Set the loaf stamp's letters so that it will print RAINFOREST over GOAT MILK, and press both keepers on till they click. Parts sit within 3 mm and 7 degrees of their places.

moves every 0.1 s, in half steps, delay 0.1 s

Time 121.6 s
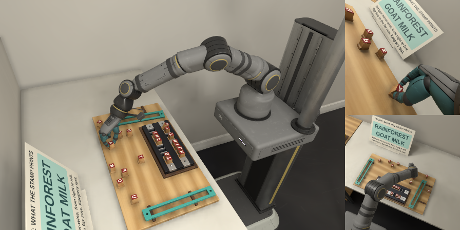C539 R451670423500600500423500436005t513526604i514551606m506537556e538585440

R502444501498498499500
R510440504498484499500
R523444507500466497500m500501498
R539460513500440497500e499486526
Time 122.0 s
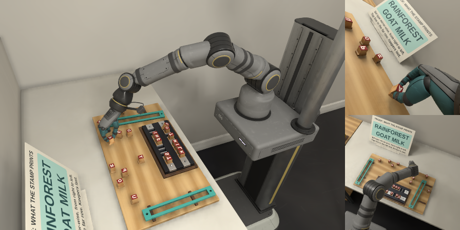C539 R452662423500600500426500433005t513526604i514551606m506537554e540581442

R552478516500418494500e486500531
R561490519500404494500
R566496518501398493500
R569498521501396493500
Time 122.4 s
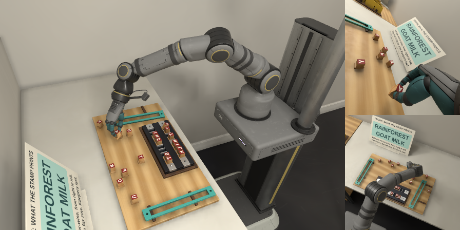C539 R459658425502600501454501411006t513526604i514551606m506538553e539580445

R571500520502394491500
R569500521504394493500
R571500520504394493500
R569500521505394494500e491522489
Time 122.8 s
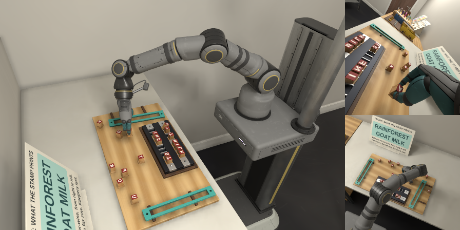C539 R471658429504600505517504401006t513526604i514551606m506538553e535584449

R571500520505394494500
R571500520507394495500
R571500520505394497500
R572500518507394498500t503513496
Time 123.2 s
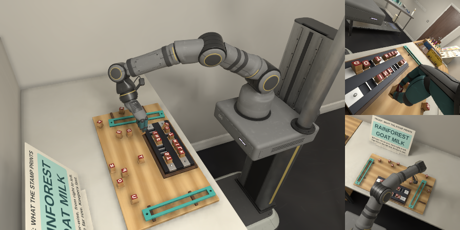C539 R482658432502600509568506427006t513526604i514551606m506538553e536585446

R572500518507394498500
R572498518508394499500
R574498519507394501500
R574500519507394501500e554438499
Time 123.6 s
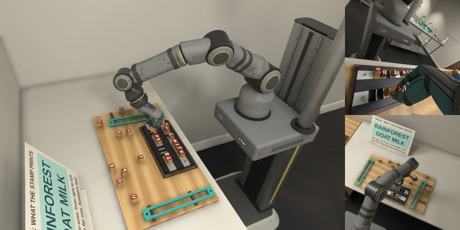C539 R493658435495599512597508475006t514526604i514551606m506538553e542579441

R571502520504398501500e546434535
R559506517504412501500e532444555
R545508513503430503500e520460553
R526508507503456503500e511478536
